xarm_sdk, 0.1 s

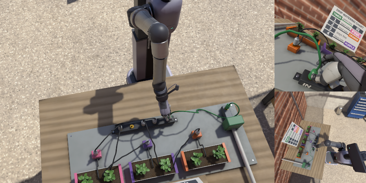R 548 -127 921, 20 29 -94, 93 -34 9, 28, tips 13 19 104, 20 60 106, 5 60 105, -9 33 56. Base. Camera 987 -450 2263, -42 13 -90, 30 95 0
arm.set_servo_cartesian([547.9, -127.1, 921.4, 174.4, -19.6, 71.7])
arm.set_gripper_position(299)
arm.move_thumb(12.9, 18.9, 104.4)
arm.move_index(19.6, 59.9, 105.6)
arm.move_middle(5.3, 59.8, 105.0)
arm.move_ring(-8.5, 33.4, 55.8)
base.move(0.0, 0.0, 0.0)

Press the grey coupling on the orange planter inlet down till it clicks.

arm.set_servo_cartesian([546.8, -131.6, 924.6, 174.2, -19.0, 73.8])
arm.set_gripper_position(294)
arm.move_thumb(12.8, 19.4, 104.4)
arm.move_index(19.6, 60.0, 105.6)
arm.move_middle(5.7, 59.5, 104.9)
arm.move_ring(-8.5, 33.4, 55.9)
